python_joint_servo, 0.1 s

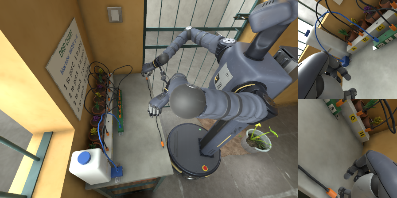R joints 80 57 -102 114 32 -63 52, 548 -263 63, 12 -34 -93, 95 31 2, 8, tips 15 30 124, 15 63 125, 6 44 74, -10 41 66, -22 39 60. L joints 112 23 -121 127 70 -103 130, 437 176 161, -2 32 -95, -82 -54 -17, 9, tips 15 -30 124, 15 -63 125, 6 -44 74, -10 -40 66, -22 -39 59. Torso joints 655. Base. Camera 445 585 751, 5 -66 -75, -99 -14 6
right.servo_j([1.404, 0.990, -1.782, 1.996, 0.561, -1.099, 0.913])
right.gripper.move(0.008)
right.move_thumb(0.015, 0.030, 0.124)
right.move_index(0.015, 0.063, 0.125)
right.move_middle(0.006, 0.044, 0.074)
right.move_ring(-0.010, 0.041, 0.066)
right.move_little(-0.022, 0.039, 0.060)
left.servo_j([1.961, 0.406, -2.118, 2.221, 1.220, -1.805, 2.272])
left.gripper.move(0.009)
left.move_thumb(0.015, -0.030, 0.124)
left.move_index(0.015, -0.063, 0.125)
left.move_middle(0.006, -0.044, 0.074)
left.move_ring(-0.010, -0.040, 0.066)
left.move_little(-0.022, -0.039, 0.059)
torso.move(0.655)
base.move(0.000, 0.000, 0.000)

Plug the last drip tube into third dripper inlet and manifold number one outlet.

right.servo_j([1.387, 0.944, -1.819, 2.010, 0.446, -1.211, 0.933])
right.move_thumb(0.015, 0.031, 0.124)
right.move_index(0.015, 0.064, 0.126)
right.move_little(-0.021, 0.040, 0.059)
left.servo_j([1.931, 0.408, -2.203, 2.288, 1.200, -1.831, 2.229])
left.move_thumb(0.015, -0.029, 0.124)
left.move_index(0.015, -0.064, 0.126)
left.move_middle(0.006, -0.044, 0.075)
left.move_ring(-0.010, -0.040, 0.065)
left.move_little(-0.021, -0.040, 0.059)
